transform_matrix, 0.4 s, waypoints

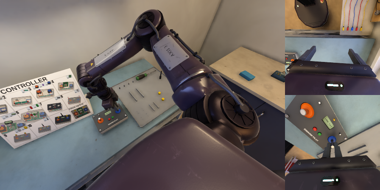R 468 -203 77, -15 -18 -97, 77 -64 0, 12. L 337 279 232, 0 0 -100, 24 97 0, 110. Base. Head -46 52. Camera 108 -53 650, 43 -45 -78, -72 -70 0
right matrix: 0.624 0.767 -0.151 0.468 0.744 -0.642 -0.184 -0.203 -0.238 0.003 -0.971 0.077; gripper: 0.012
left matrix: -0.970 0.242 -0.003 0.337 0.242 0.970 0.001 0.279 0.003 0.000 -1.000 0.232; gripper: 0.110
base: 0.000 0.000 0.000
head: -0.800 0.900

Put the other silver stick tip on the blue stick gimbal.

right matrix: 0.624 0.767 -0.151 0.468 0.744 -0.642 -0.185 -0.202 -0.239 0.003 -0.971 0.073; gripper: 0.000
left matrix: -0.970 0.242 -0.003 0.337 0.242 0.970 0.000 0.280 0.003 -0.001 -1.000 0.232
